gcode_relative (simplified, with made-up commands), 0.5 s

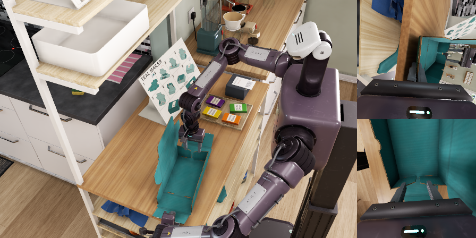R 472 -86 84, -3 0 -100, 100 -4 -3, 55. L 481 235 17, 7 -87 -50, -1 -50 87, 2. Base. Camera 176 1000 1374, 22 -68 -70, -96 -27 -5

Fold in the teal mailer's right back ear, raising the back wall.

T1 G91 G1 X0.0 Y0.0 Z0.0 A0.0 B0.0 C0.0 S57.4
T2 G91 G1 X0.2 Y-0.5 Z5.9 A-0.3 B0.1 C0.2 S22.5
